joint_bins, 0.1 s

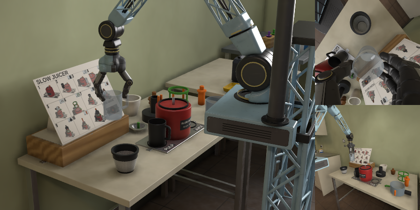R joints -3 28 -1 111 1 40 -31, 667 20 290, 0 1 -100, 85 52 1, 76, tips 0 -49 176, 30 42 178, 0 51 178, -30 42 178. Torso joints 572. Base. Camera -353 1665 957, 41 -84 -35, -90 -44 0

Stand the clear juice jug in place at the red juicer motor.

132 125 121 132 132 128 127 102 128 128 128 128 128 128 128 128 128 128 128 128 128 128 128 128
